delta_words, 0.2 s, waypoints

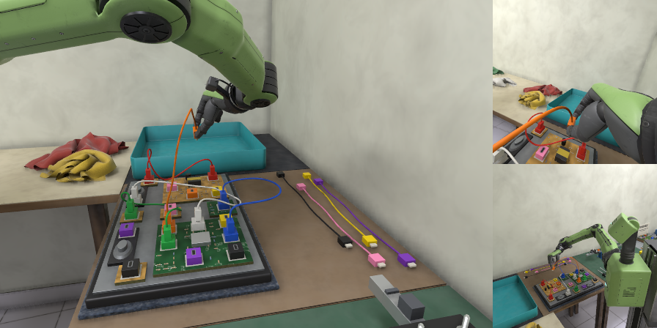R -115 167 750, -52 82 23, -25 -40 88, 6, tips 15 32 124, 15 61 126, 6 44 64, -10 42 56. Base. Camera 359, 0 32 95, 100 1 0

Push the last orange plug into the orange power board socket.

R away 1 tipaway 0 close 6t502520493i503481493m500500501r500499501 B500500469
